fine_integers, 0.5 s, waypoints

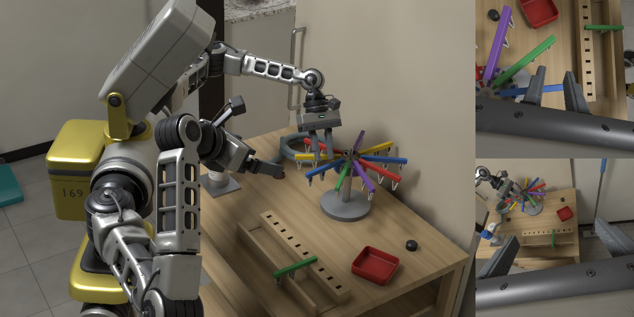R 319 -152 546, 58 60 -55, 70 -72 -5, 110. L 484 337 231, 20 -52 -83, -93 -36 0, 27. Base. Camera 368 -1201 1236, -6 83 -55, 100 8 1
31938,-15192,54635,-22911,-8946,-12087,11000,48432,33703,23135,22485,-15434,6872,2675,0,0,0

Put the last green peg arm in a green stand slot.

31955,-15192,54629,-22907,-8946,-12087,11000,46131,21332,17466,15516,-21321,4626,2675,-19,-12,0
